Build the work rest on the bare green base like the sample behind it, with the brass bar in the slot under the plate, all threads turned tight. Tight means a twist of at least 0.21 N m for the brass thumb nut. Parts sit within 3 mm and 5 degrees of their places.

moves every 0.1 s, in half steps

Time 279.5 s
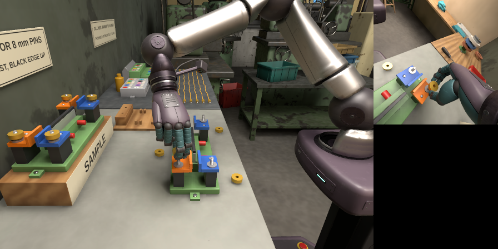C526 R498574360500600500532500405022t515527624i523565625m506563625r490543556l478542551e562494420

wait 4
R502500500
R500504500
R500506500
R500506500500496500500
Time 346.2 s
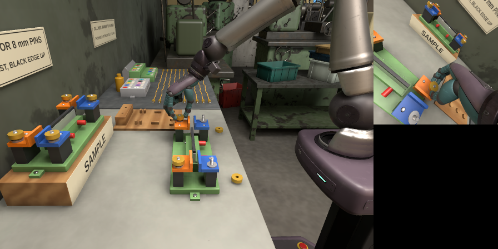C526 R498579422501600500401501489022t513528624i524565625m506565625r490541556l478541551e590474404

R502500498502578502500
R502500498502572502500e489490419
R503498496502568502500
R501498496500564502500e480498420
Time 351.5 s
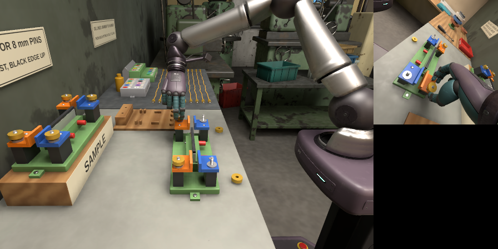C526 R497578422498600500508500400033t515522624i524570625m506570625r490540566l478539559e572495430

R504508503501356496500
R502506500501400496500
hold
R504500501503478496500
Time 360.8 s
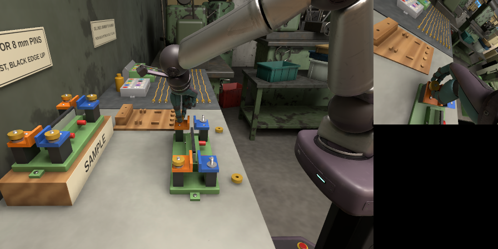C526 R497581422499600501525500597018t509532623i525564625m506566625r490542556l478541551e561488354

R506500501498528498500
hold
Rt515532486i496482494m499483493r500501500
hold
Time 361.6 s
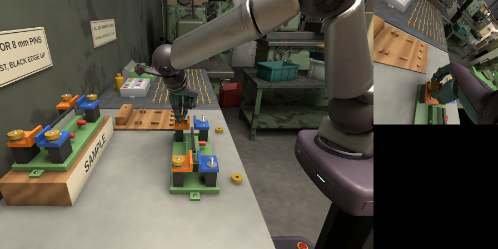C526 R497580422500600501536499593020t509531624i525565625m507566625r490543556l478541551e559491353

R504500501t499497500i500504500m500504500
Rt500492500i500506500m500507500r500499501l500500501
Rt504490500i499508500m499508500r500498504l500499503
Rt505493500i499506500m499503500r500499504
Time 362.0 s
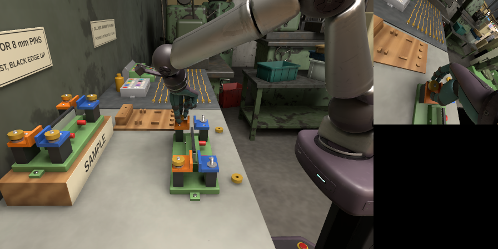C526 R498581422500600500536500593033t509523624i525571625m507573625r490542557l478541552e559491353

Ri499502500r500499503l501498506
Rt503500500i499499500m500498500r500497504l500500504
Rr500498504l500500503
R502492502t501501501l500500502
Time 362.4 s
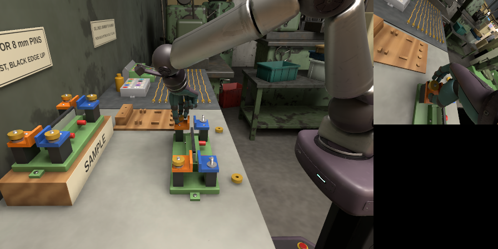C526 R498581422500600500536500593037t514521624i524573625m506572625r490539563l478540557e559491353

R502476502500496502500r500500502
R503460505500486502500r500500502
R509456509500462500500l501500501
R515464519500438500500r500501501
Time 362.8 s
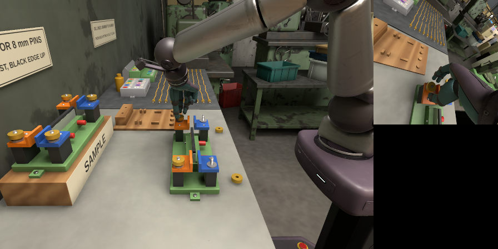C526 R498576422500600500529500596036t514521625i524572625m506572625r490539565l478540559e563487354

R520478527500418500500r500501501
R525492534500410500500
R532504540500406500500l500499501
R540512543502404500500
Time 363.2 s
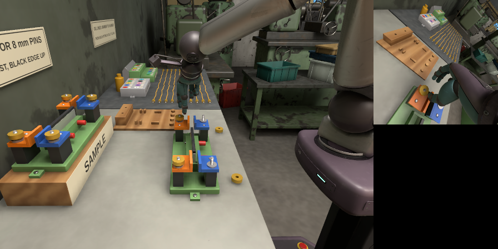C526 R501574427501600500482501598036t514521625i524572625m506572625r490540566l479539559e575478362

R546516542500406502500
R551518536500410502500
R546512528500422502500
R539506520502434502500
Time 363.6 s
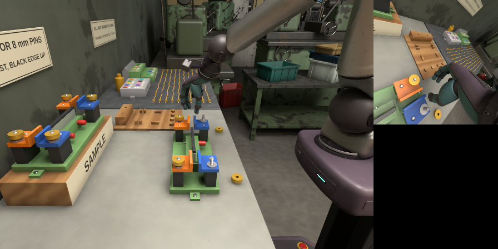C526 R509577433501600499437502578036t514521625i524572625m506572625r490540566l478539560e587472376

R532504515502442502500e548488556
R530504513502446500500e541492549
R529504511502450500500e535494546
R531504509502450500500e534496544
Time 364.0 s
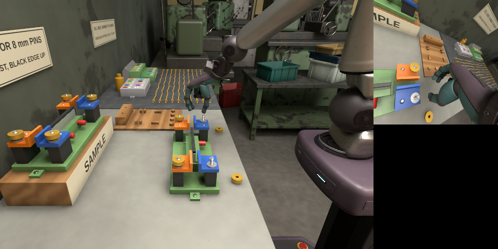C526 R514578435501600499416501555036t514521625i524572625m506572625r490540566l478539560e595470385

R531502509502450502500e528498539
R533504509500446502500
R539506508500438502500
R545506509500428502500
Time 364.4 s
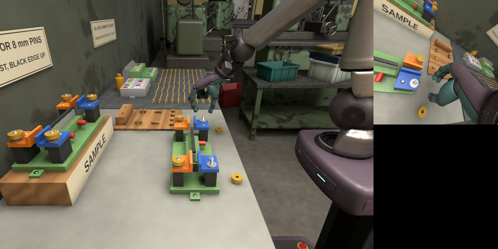C526 R519579436501600500404501528036t514521625i524572625m506572625r490540566l478539560e599470391

R549508508500418502500
R549512508500410502500
R547516508500406502500e490514565
R545522507500404502500
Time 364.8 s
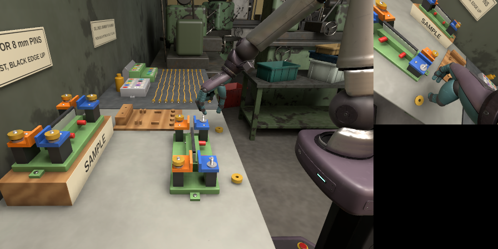C526 R527581437501600500402501481036t514521625i524572625m506572625r490540566l478539560e598471398

R543530507500404502500
R540536506500404502500
R532542505500408500500
R524546504500414500500
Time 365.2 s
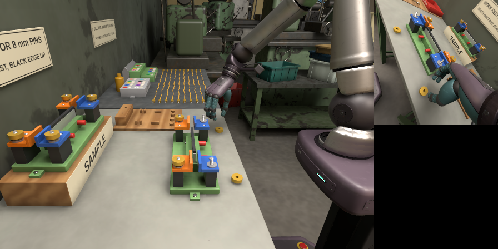C526 R533586438500600500425500434036t514521625i524572625m506572625r490540566l478539560e594475411

R516544503500432500500
R508540499500452500500
R504526499500474500500
R502514498
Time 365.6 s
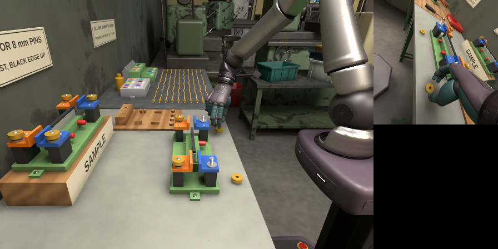C526 R535593438500600500450500414036t514521625i524572625m506572625r490540566l478539560e590480420

hold
hold
hold
R500512500
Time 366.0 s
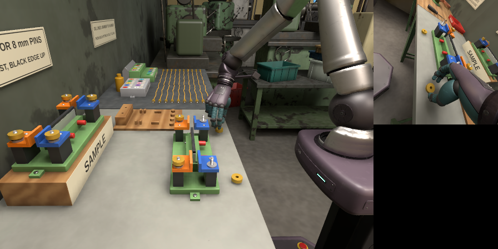C526 R535594438500600500451500413036t514521625i524572625m506572625r490540566l478539560e589481420

R500526500
R500532500
R502530500
R502520498
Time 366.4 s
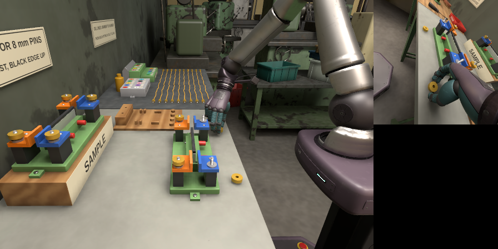C526 R534598439500600500451500413036t514521625i524572625m506572625r490540566l478539560e588482423

hold
hold
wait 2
Rt501506500i500495500m500495500
hold
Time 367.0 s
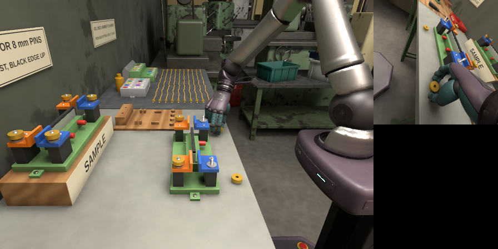C526 R534599438500600500451500413034t515522625i524572626m506571625r490540566l478539560e588483424

Rt500506500i500495500
Rt500505500i500495500m500495500
Rt500501500i500495500m500495500
Rt500501500i500499500m500499500
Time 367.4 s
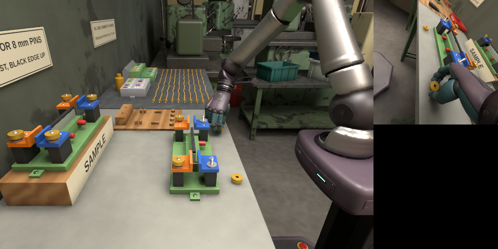C526 R534599438500600500451500413024t515527625i524566626m507566626r490540566l478539560e588483424

Rt500507498i500498499m500499499r500500499l500500499
Rt501514496i499496498m500497498r500500497l501500497
Rt501517495i499494498m499494498
Ri499493498m499493497r500500497l501501497
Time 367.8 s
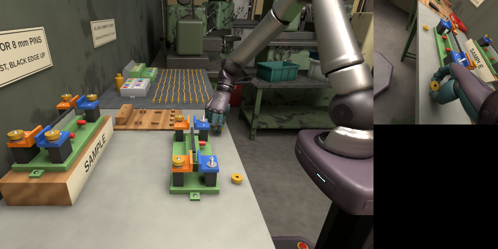C526 R534599438500600500451500413022t515529624i524566625m506567625r490540564l479539558e588483424

R502488500500498500500i499492498r500500497l501501497
R500470500500494500500t502513496m500492497
R497444495500480500500r500500497l500500498
R488418486500460500500m500493498r500500497l500500498
